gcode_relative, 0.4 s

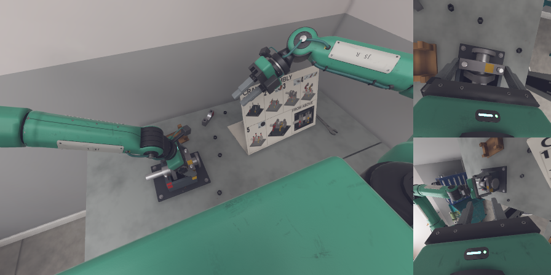R 466 -284 320, 2 75 -66, 0 -66 -75, 44. L 437 -79 99, 1 -46 -89, -100 0 -1, 106. Base. Head -22 54. Camera 123 -30 683, 54 -22 -81, -37 -93 0

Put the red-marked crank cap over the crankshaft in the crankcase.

T2 G91 G1 X2.3 Y-0.9 Z21.4 A-0.1 B-0.2 C0.5 S105.8
